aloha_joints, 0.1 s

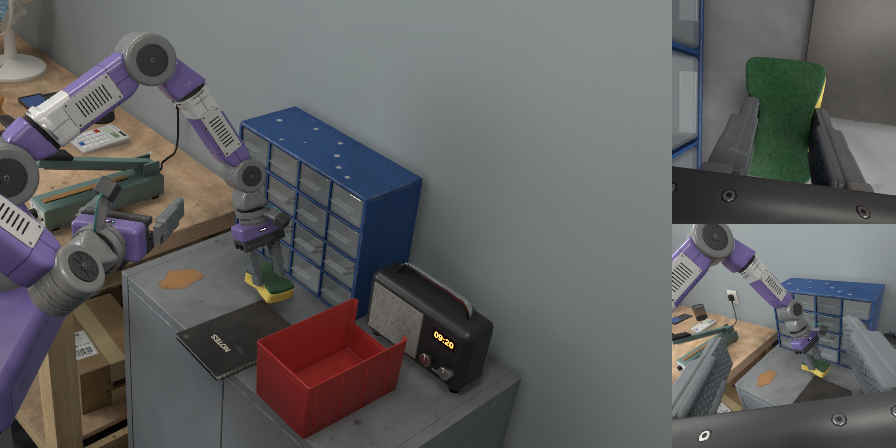R joints 15 -3 2 133 71 76 44, 336 -68 1359, 19 98 -7, 98 -19 7, 94. L joints 29 42 0 99 5 20 92, 494 339 968, 30 -20 -93, -77 -63 -10, 43. Torso joints 367. Camera 596 -1124 2013, 2 85 -53, 99 4 10
[0.512, 0.729, 0.006, 1.731, 0.079, 0.356, 1.610, 0.45, 0.256, -0.048, 0.029, 2.316, 1.238, 1.325, 0.766, 1.00, 0.367]

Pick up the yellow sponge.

[0.644, 0.634, 0.075, 1.917, 0.069, 0.294, 1.468, 0.44, 0.256, -0.049, 0.029, 2.316, 1.238, 1.324, 0.766, 1.00, 0.367]
